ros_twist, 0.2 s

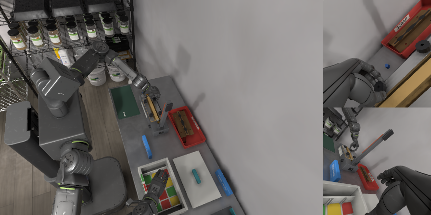R 365 -340 1041, 31 33 -89, 61 65 45, 81, tips 13 -11 103, 18 89 104, 3 89 105, -11 90 102, -24 88 86. L 550 208 935, 0 0 -100, -100 8 0, 15, tips 13 -26 104, 21 -53 105, 4 -54 105, -8 -34 50, -18 -33 45. Base. Camera 232 -575 1978, 26 54 -80, 93 -35 7

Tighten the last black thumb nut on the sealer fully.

right_twist: {linear: {x: 0.000, y: 0.000, z: 0.000}, angular: {x: 0.00, y: 0.00, z: 0.00}}
right_gripper: {position: 0.081}
right_thumb: {thumb_x: 0.000, thumb_y: 0.000, thumb_z: 0.000}
right_index: {index_x: 0.000, index_y: 0.000, index_z: 0.000}
right_middle: {middle_x: 0.000, middle_y: 0.000, middle_z: 0.000}
right_ring: {ring_x: 0.000, ring_y: 0.000, ring_z: 0.000}
right_little: {little_x: 0.000, little_y: 0.000, little_z: 0.000}
left_twist: {linear: {x: -0.003, y: 0.004, z: -0.002}, angular: {x: 0.00, y: 0.04, z: -1.75}}
left_gripper: {position: 0.000}
left_thumb: {thumb_x: 0.003, thumb_y: -0.026, thumb_z: -0.018}
left_index: {index_x: -0.005, index_y: 0.021, index_z: -0.007}
left_middle: {middle_x: -0.001, middle_y: 0.018, middle_z: -0.010}
left_ring: {ring_x: 0.000, ring_y: 0.000, ring_z: -0.006}
left_little: {little_x: -0.001, little_y: -0.003, little_z: -0.005}
cmd_vel: {linear: {x: 0.000, y: 0.000}, angular: {z: 0.00}}
